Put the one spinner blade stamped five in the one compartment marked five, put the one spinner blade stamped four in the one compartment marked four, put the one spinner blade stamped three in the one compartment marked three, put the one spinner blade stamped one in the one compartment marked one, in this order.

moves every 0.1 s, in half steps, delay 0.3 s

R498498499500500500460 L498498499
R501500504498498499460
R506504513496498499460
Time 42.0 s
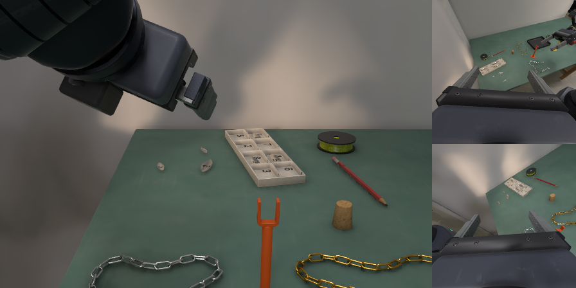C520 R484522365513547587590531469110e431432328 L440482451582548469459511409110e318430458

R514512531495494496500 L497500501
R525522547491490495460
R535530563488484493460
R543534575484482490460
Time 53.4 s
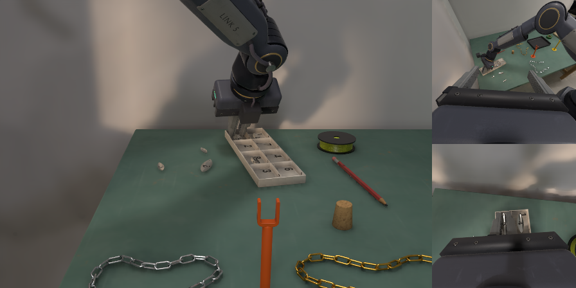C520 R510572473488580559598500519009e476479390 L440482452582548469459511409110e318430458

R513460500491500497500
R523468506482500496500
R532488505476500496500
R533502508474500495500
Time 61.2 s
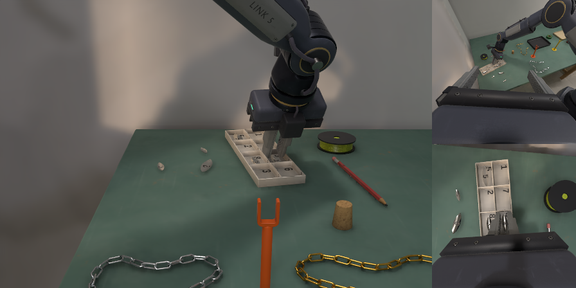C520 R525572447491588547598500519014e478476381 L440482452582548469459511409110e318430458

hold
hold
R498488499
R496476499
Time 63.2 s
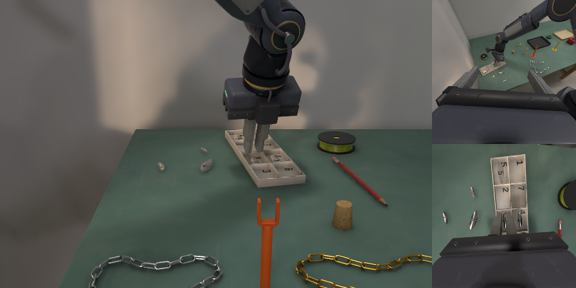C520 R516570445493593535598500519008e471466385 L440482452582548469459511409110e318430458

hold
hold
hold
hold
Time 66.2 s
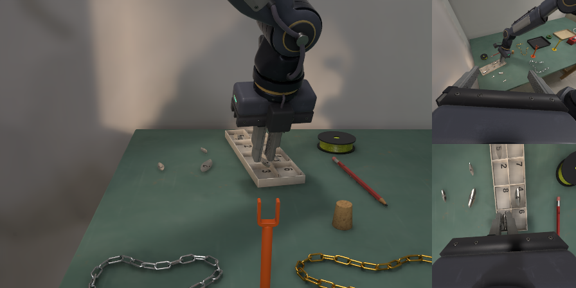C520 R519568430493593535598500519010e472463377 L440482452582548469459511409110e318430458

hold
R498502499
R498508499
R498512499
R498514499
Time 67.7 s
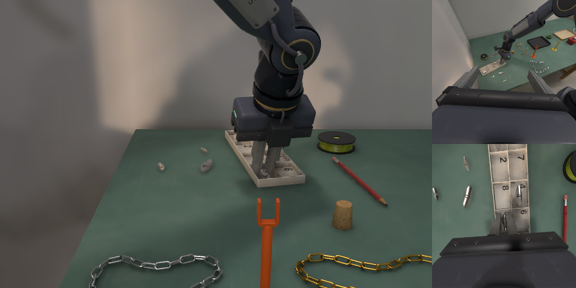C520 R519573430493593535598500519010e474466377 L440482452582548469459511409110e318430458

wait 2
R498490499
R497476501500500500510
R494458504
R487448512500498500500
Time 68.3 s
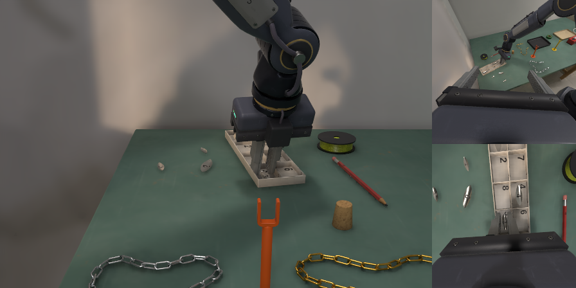C520 R519573430494593535598500519013e474465377 L440482452582548469459511409110e318430458

R468456535500494500500
R448476556500492500500
R434492572500490500500
R430496577502488501500e483498536
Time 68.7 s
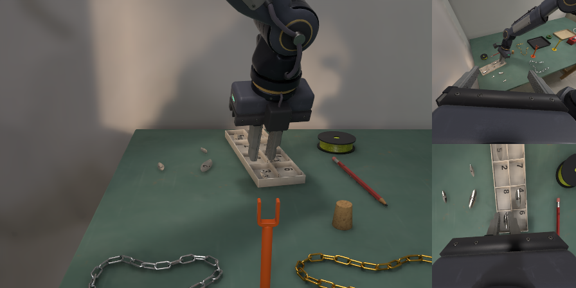C520 R518565432494593535598500519023e471461377 L440482452582548469459511409110e318430458

R432498577502488501500e485502537
R435502574502490501500
R447514558502492501500
R459524543502494501500
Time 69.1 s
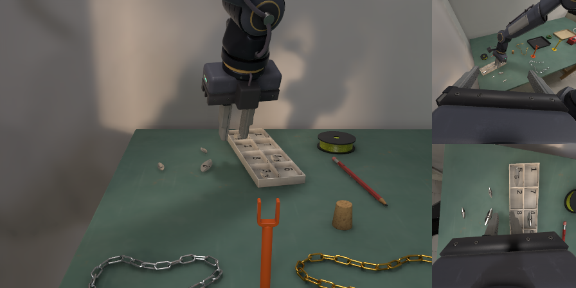C520 R506563445491593535597500526023e466458383 L440482452582548469459511409110e318430458

R480528520
R492526505500498500500
R498518499
R500508500
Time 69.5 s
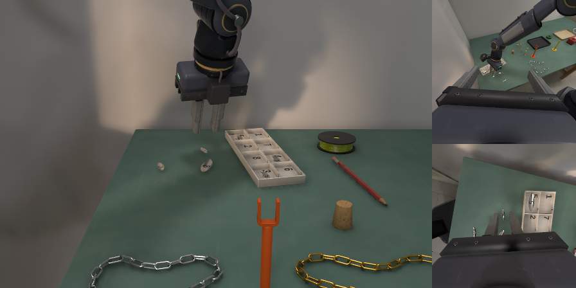C520 R495565458488593535595500532023e464460391 L440482452582548469459511409110e318430458

R501500498
hold
hold
hold
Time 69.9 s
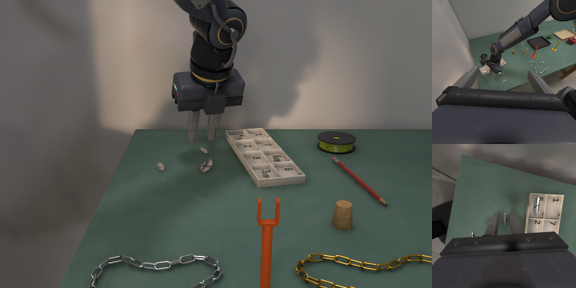C520 R494569459488593535594500533023e465462393 L440482452582548469459511409110e318430458

R501508498500502500500
R501516498
R499518497500502500500
R499514497
R499510497
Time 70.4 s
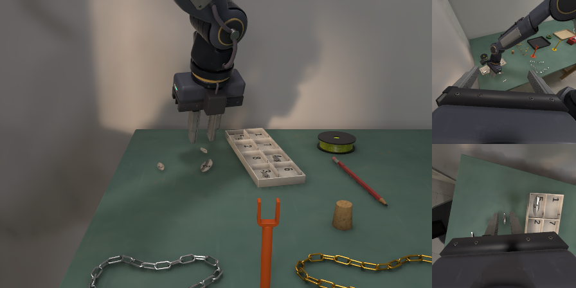C520 R494570459488593535595500532023e465463393 L440482452582548469459511409110e318430458

R500506500
R500502500
R498500499500502500500
hold
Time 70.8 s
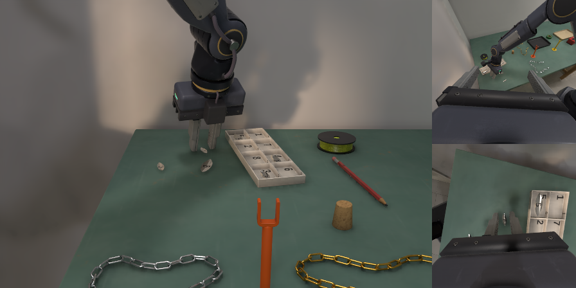C520 R494574458488593535595500532023e466465393 L440482452582548469459511409110e318430458

hold
R498500499500500500485
hold
hold
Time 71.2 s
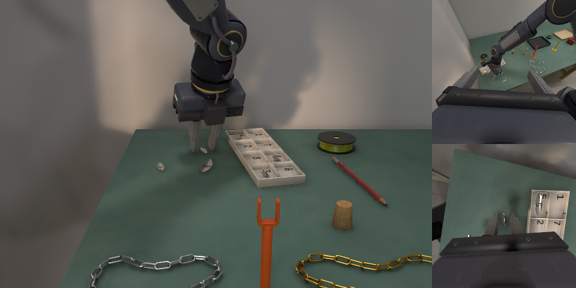C520 R494574459489593535595500531023e466465393 L440482452582548469459511409110e318430458

hold
hold
R498500499500498500497
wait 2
R501490498
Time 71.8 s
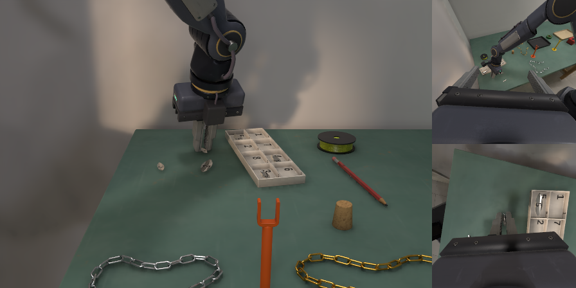C520 R494574459489593535595500531009e466465393 L440482452582548469459511409110e318430458

R501476498
R504454501502502501500
R512442509
R541454523500506500500
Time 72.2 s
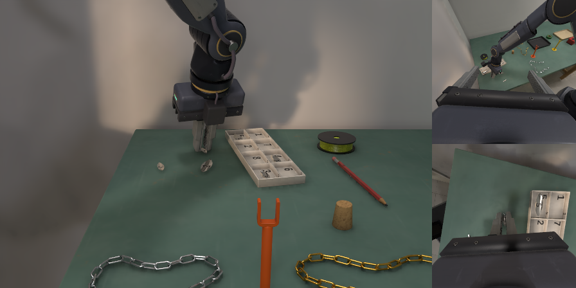C520 R494573458489593535595500531008e466464393 L440482452582548469459511409110e318430458

R567474537500510500500
R585492548500512500500
R586498550500512500500
R574506542500510500500
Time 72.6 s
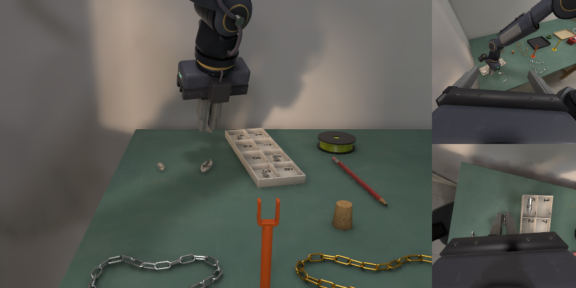C520 R498564461489593536596500529008e464461393 L440482452582548469459511409110e318430458

R561514532501510498500
R536524519
R512526509
R502520501
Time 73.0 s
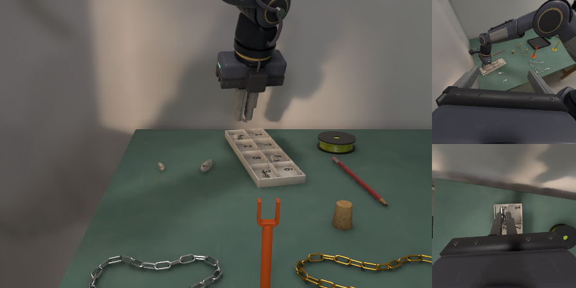C520 R515563470491593536598500522008e468475401 L440482452582548469459511409110e318430458

R501510498
hold
hold
hold
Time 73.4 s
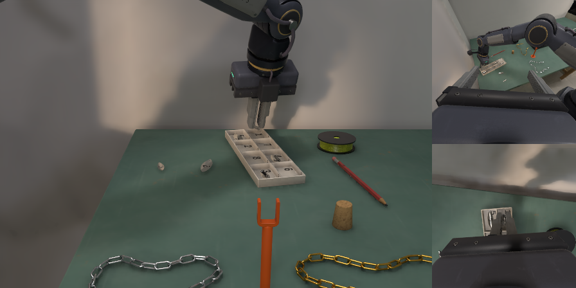C520 R520568473493593536598500519008e470484403 L440482452582548469459511409110e318430458

R498502499
R498506499
R499512497
R499512497
R499510497
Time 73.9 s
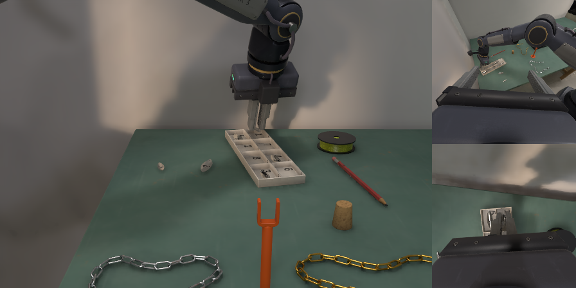C520 R520569473493593537598499519008e470484403 L440482452582548469459511409110e318430458

R498508499
hold
hold
hold
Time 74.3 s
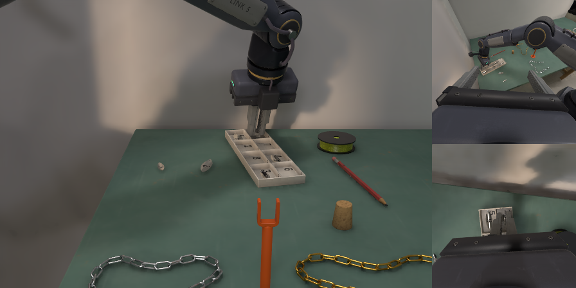C520 R520572473493593537598500519008e470486403 L440482452582548469459511409110e318430458

R499498497500500500504
hold
hold
hold
hold
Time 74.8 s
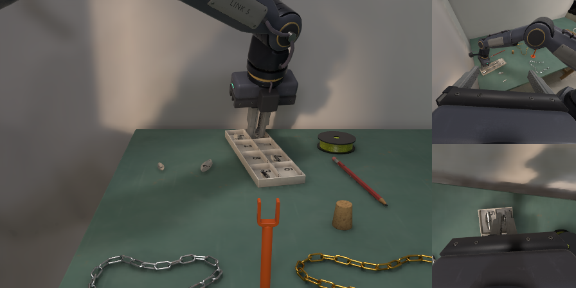C520 R520573473493593537598500519008e470486404 L440482452582548469459511409110e318430458

hold
R498490499
R498476499
R499456497
R496442494500500500540
R490434481500500500540
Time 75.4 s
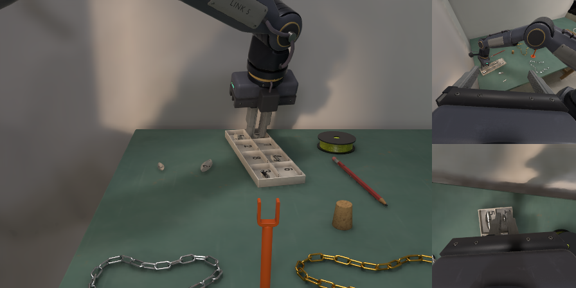C520 R520572473493593537598500519012e470486404 L440482452582548469459511409110e318430458

R485428465500500500540
R478424448500500500540
R473426439499500502540
R473430439499500502540
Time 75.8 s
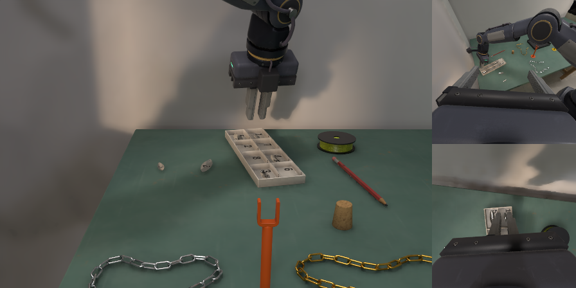C520 R519562472493593537598499519012e468478401 L440482452582548469459511409110e318430458

R477440447500500500540
R481450457500500500540
R484460467499500502540
R487472476
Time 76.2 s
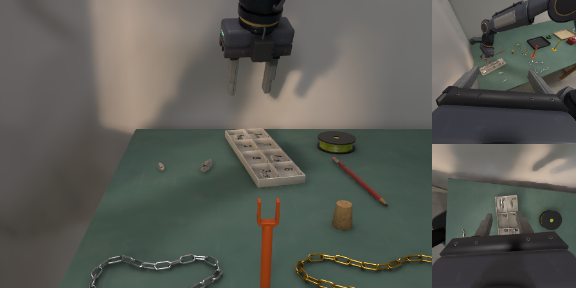C520 R514547461493593537598500519055e464461392 L440482452582548469459511409110e318430458

R493482485
hold
hold
hold
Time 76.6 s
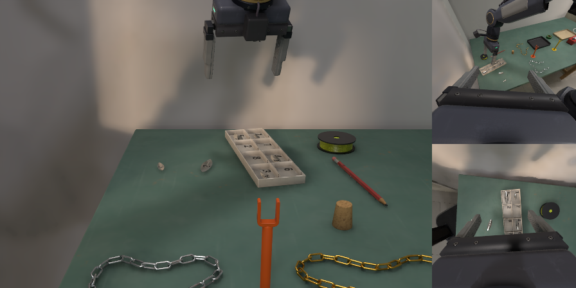C520 R511539454493593537598500519109e461453385 L440482452582548469459511409110e318430458

hold
hold
hold
hold
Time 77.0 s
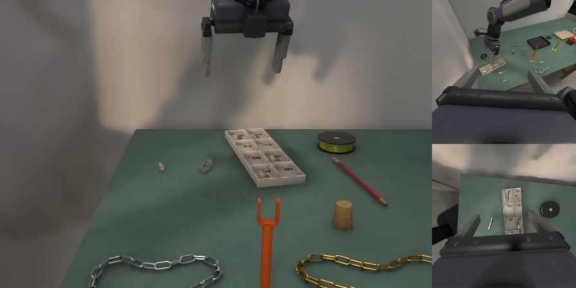C520 R511538453493593537598500519109e460452385 L440482452582548469459511409110e318430458

hold
hold
hold
hold
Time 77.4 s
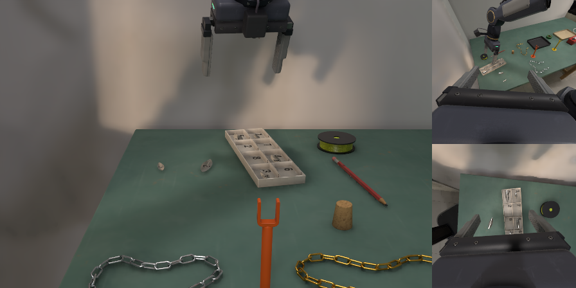C520 R511538453493593537598500519109e460452385 L440482452582548469459511409110e318430458

hold
hold
hold
hold
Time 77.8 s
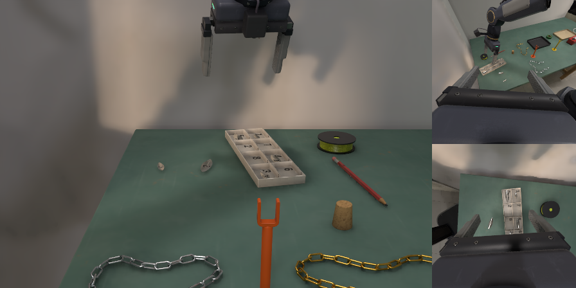C520 R511538453493593537598500519109e460452385 L440482452582548469459511409110e318430458

done
